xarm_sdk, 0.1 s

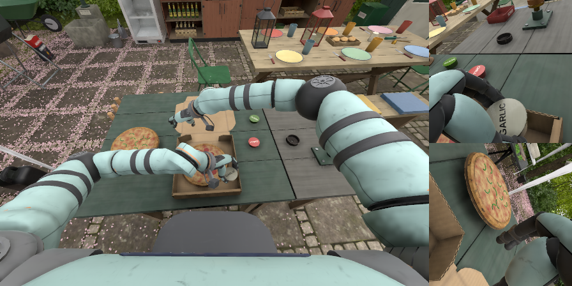R 512 136 102, 32 14 -94, -12 99 11, 66, tips 12 0 104, 17 78 107, 3 79 105. L 296 -54 88, -27 -34 -90, -79 62 0, 41, tips 13 -13 105, 17 -67 106, 3 -66 105. Base. Camera 108 1 569, 56 0 -83, 0 -100 0
right.set_servo_cartesian([512.0, 135.8, 102.3, 173.3, 19.6, -175.1])
right.set_gripper_position(698)
right.move_thumb(12.1, -0.2, 104.4)
right.move_index(17.3, 78.2, 107.2)
right.move_middle(3.1, 79.0, 105.0)
left.set_servo_cartesian([296.4, -54.4, 87.6, -179.9, -25.9, -128.2])
left.set_gripper_position(434)
left.move_thumb(13.5, -12.7, 104.7)
left.move_index(17.4, -66.5, 105.6)
left.move_middle(3.3, -66.4, 104.8)
base.move(0.0, 0.0, 0.0)

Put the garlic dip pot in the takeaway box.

right.set_servo_cartesian([515.5, 153.2, 88.5, 172.3, 20.0, -175.2])
right.set_gripper_position(699)
right.move_thumb(12.2, 0.7, 104.4)
right.move_index(18.2, 81.9, 105.6)
right.move_middle(3.0, 78.8, 104.9)
left.set_servo_cartesian([296.5, -54.2, 87.5, -180.0, -25.9, -128.2])
left.set_gripper_position(274)
left.move_thumb(14.6, -23.9, 103.2)
left.move_index(17.8, -59.6, 104.1)
left.move_middle(3.5, -62.7, 104.0)
base.move(0.0, 0.1, 0.0)
